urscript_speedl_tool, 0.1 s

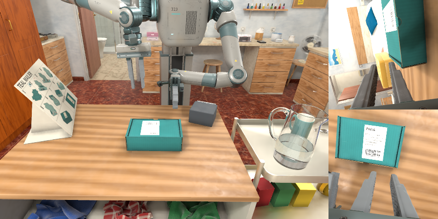R -106 310 797, 6 100 -4, -100 6 0, 29. L 56 422 854, -3 18 -98, 1 98 18, 24. Base. Camera 547, 0 47 88, 100 -1 0

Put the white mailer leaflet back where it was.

speedl(in_tool([-0.048, 0.196, -0.145, 0.29, 0.14, -0.07]), a=5) # right
rq_move(197) # right
speedl(in_tool([-0.198, -0.083, -0.037, 0.03, -0.02, -0.01]), a=5) # left
rq_move(155) # left
set_base([0.000, 0.000, 0.00])
